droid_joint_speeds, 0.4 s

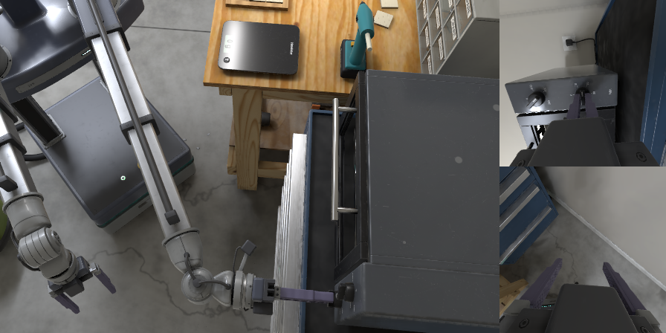R joints 10 72 111 0 -70 0, 704 -286 840, 34 -6 -94, -17 -98 0, 80. L joints -17 235 233 -90 -62 0, 1050 87 1064, 71 71 0, 0 0 -100, 9. Torso joints 575. Camera 1033 -90 1918, -30 26 -92, 64 77 1

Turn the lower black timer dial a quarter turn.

[0.00, 0.000, 0.000, 0.00, 0.00, 0.00, 0.00, 0.00, 0.000, 0.000, 0.00, 0.00, 0.00, 0.58, 0.000]
